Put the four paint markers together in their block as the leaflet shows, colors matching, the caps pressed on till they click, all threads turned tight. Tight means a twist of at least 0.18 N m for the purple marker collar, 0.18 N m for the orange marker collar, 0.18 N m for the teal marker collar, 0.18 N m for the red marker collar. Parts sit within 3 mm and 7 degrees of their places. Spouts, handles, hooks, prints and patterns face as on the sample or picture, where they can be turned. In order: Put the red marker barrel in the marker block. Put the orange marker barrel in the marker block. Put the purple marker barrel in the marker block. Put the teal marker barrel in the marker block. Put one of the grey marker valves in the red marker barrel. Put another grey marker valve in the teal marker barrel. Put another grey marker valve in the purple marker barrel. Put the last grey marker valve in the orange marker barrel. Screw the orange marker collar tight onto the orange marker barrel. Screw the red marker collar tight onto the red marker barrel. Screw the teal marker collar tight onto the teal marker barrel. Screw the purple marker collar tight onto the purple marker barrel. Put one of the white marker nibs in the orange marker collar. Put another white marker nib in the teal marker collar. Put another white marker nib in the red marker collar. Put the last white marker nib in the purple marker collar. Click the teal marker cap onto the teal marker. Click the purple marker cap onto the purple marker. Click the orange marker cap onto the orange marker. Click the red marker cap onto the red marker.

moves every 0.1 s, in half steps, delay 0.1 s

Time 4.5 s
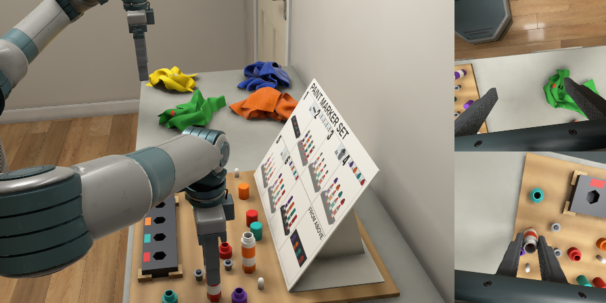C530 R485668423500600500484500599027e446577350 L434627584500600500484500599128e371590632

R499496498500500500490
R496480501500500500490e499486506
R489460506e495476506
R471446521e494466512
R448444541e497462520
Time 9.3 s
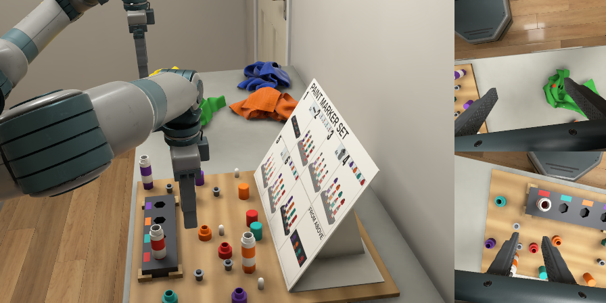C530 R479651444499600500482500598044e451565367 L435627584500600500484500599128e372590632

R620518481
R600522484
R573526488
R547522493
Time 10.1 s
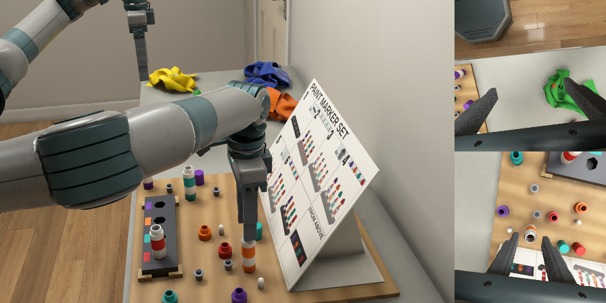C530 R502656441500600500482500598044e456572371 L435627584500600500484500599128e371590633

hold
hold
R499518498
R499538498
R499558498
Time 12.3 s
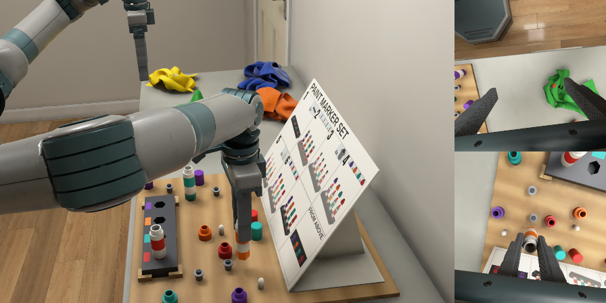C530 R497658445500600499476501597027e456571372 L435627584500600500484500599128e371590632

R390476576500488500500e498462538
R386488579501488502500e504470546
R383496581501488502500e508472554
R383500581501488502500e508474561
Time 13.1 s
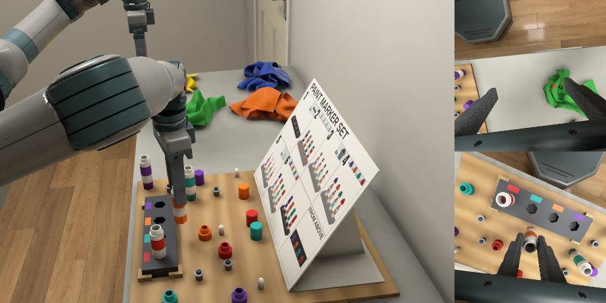C530 R462656470501600499463501593027e457561390 L435627585500600500484500599128e372590632

R429522545501488502500
R454526529501488502500
R477522512
hold
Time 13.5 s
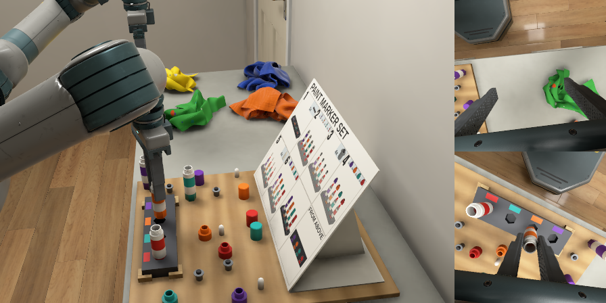C530 R453659476500600499458501591027e459561398 L435627585500600500484500599128e372590632

hold
hold
hold
R497504500500498500500
R499508498
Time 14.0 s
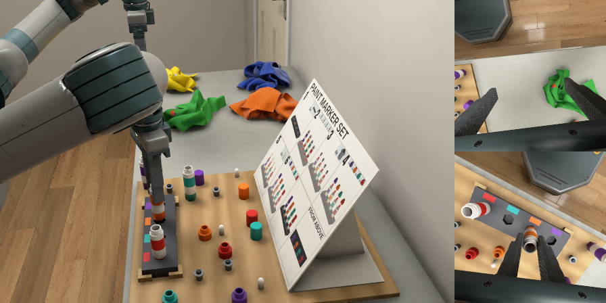C530 R453660477500600500457500590027e459562398 L435627584500600500484500599128e372590632

R498514497
R498516497
R498520497
R499522498e507510510
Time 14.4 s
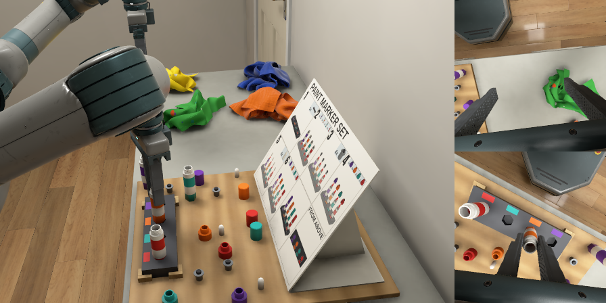C530 R453662477500600500456500590027e460563398 L435627584500600500484500599128e372590632

R499524498
R499520498
R499514498
hold
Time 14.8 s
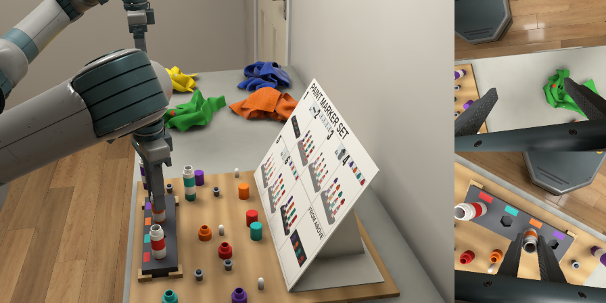C530 R453666477500600499456500590027e461565400 L435627585500600500484500599128e372590632

hold
hold
R499502498500500500517
hold
R499500498
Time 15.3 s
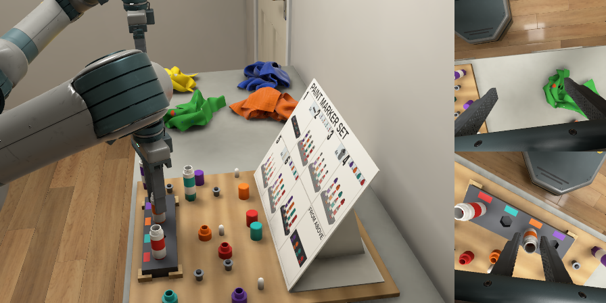C530 R453667477500600499456501590044e461565400 L435627584500600500484500599128e372590632

hold
R498486497
R498466497
R497438502
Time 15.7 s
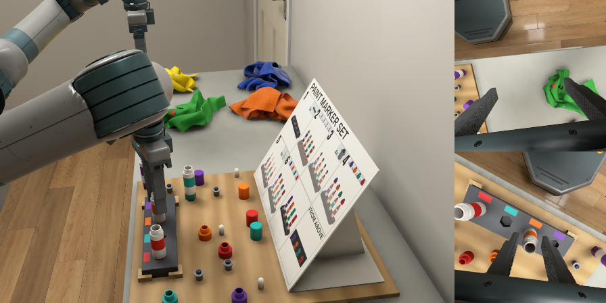C530 R453666477500600499456501590044e461565400 L435627584500600500484500599128e372590632

R494412509e476456495
R487406532e476452518
R476416565e480454557
R467442596e489468593
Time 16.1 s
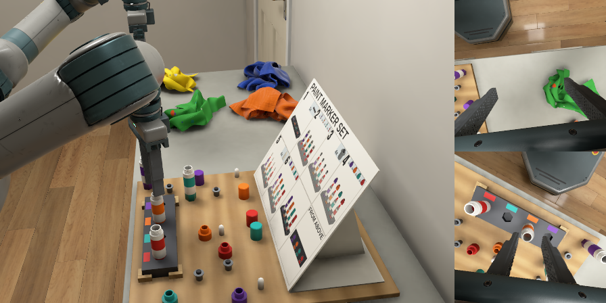C530 R452654479500600499456500590044e458559399 L434627584500600500484500599128e372590632

R462472617e494482621
R460498628e497498634
R457516631e496510640
R458526625e494518634
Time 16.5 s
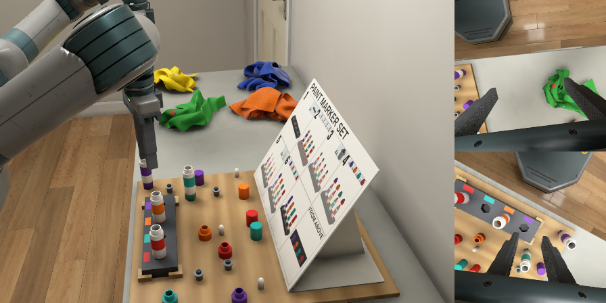C530 R447649497500600499456501590044e456554415 L435627585500600500484500599128e372590632

R461530613e493524622
R469532593e493526599
R477532569
R485526543
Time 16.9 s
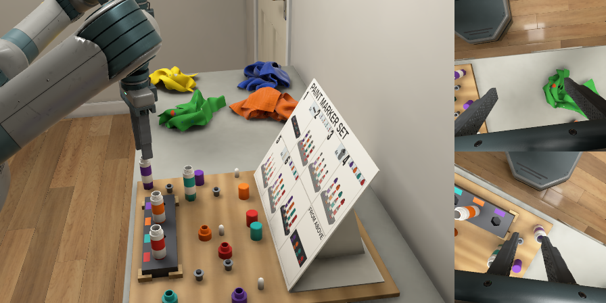C530 R441655516500600499456501590044e454558438 L435627585500600500484500599128e372590632

hold
hold
hold
hold
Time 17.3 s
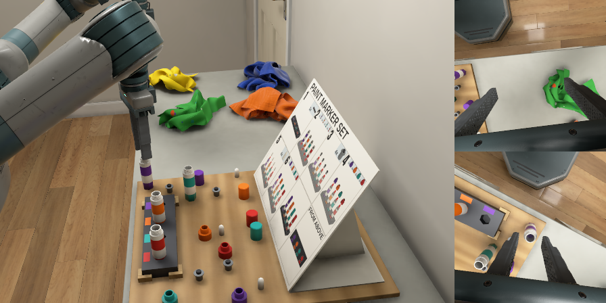C530 R440657519500600499456501590044e454559441 L435627584500600500484500599128e372590632

hold
R499518498
R498538497
R498556497
R498560497
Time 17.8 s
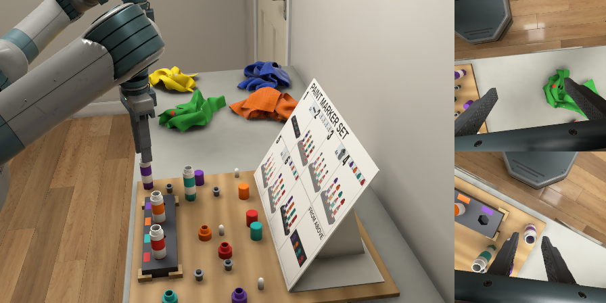C530 R440660519500600499456501590044e455561442 L434627584500600500484500599128e372590632

R498548497
R499530498
R499514498
hold
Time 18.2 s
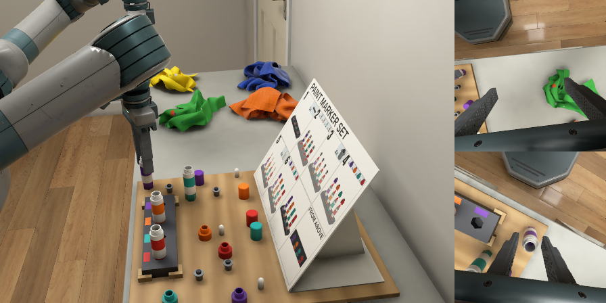C530 R440668519500600499456501590044e457565443 L435627585500600500484500599128e372590632

hold
R498498497502500499460
R498498497502500499460
R499498498502500499461
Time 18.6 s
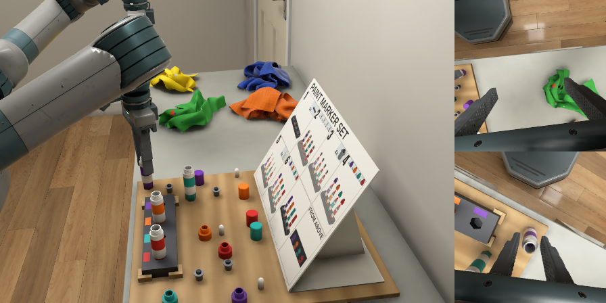C530 R440668519500600499456500590027e457566444 L435627584500600500484500599128e372590632

R499498498e498498504
R499494498500498500500e498496504
R500480493500492500500
R504462482500486500500
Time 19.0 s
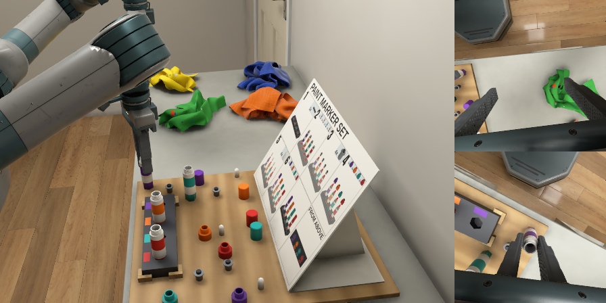C530 R440668519500600500456500590027e457565444 L435627584500600500484500599128e372590632

R515452457500482500500
R527448428500480500500
R537454401500478500500e516484394
R543460386500478500500e516488379
